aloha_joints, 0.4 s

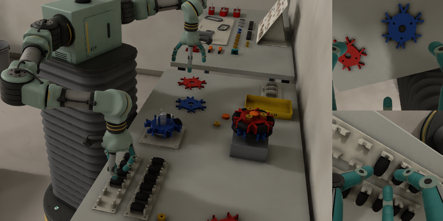R joints 84 57 -94 96 -124 98 78, 500 -359 882, 0 0 -100, -35 94 0, 34, tips 0 -34 147, 18 11 147, -18 11 147. L joints 97 64 -87 132 -120 116 -27, 361 283 1000, 0 -1 -100, 55 -84 1, 139, tips 0 78 147, 67 -39 146, -67 -39 147. Torso joints 363. Base. Camera 1157 -1076 1651, -48 72 -50, 82 57 2
[1.684, 1.114, -1.517, 2.303, -2.103, 2.019, -0.466, 0.98, 0.000, 0.078, 0.147, 0.067, -0.039, 0.146, -0.067, -0.039, 0.147, 1.473, 0.997, -1.641, 1.669, -2.163, 1.704, 1.370, 0.24, 0.000, -0.034, 0.147, 0.018, 0.011, 0.147, -0.018, 0.011, 0.147, 0.363, 0.000, 0.000, 0.000]

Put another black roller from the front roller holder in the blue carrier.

[1.685, 1.114, -1.517, 2.303, -2.103, 2.020, -0.465, 0.98, 0.000, 0.078, 0.147, 0.066, -0.038, 0.146, -0.067, -0.039, 0.147, 1.405, 0.993, -1.637, 1.632, -2.170, 1.633, 1.375, 0.24, 0.000, -0.034, 0.147, 0.018, 0.011, 0.147, -0.018, 0.011, 0.147, 0.363, 0.000, 0.000, 0.000]
